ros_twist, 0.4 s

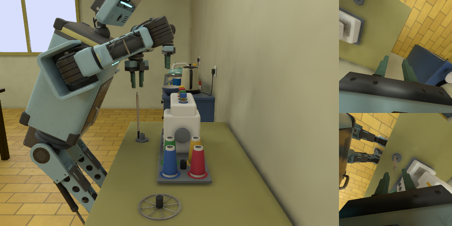R 247 99 287, 0 0 -100, 75 66 0, 34. L 395 401 347, 0 0 -100, -22 98 0, 38. Base. Camera 395 -1240 517, 1 96 -27, 100 -1 0

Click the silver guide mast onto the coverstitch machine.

right_twist: {linear: {x: -0.004, y: -0.004, z: -0.058}, angular: {x: 0.00, y: 0.00, z: 0.00}}
right_gripper: {position: 0.034}
left_twist: {linear: {x: 0.000, y: 0.000, z: 0.000}, angular: {x: 0.00, y: 0.00, z: 0.00}}
left_gripper: {position: 0.038}
cmd_vel: {linear: {x: 0.000, y: 0.000}, angular: {z: 0.000}}
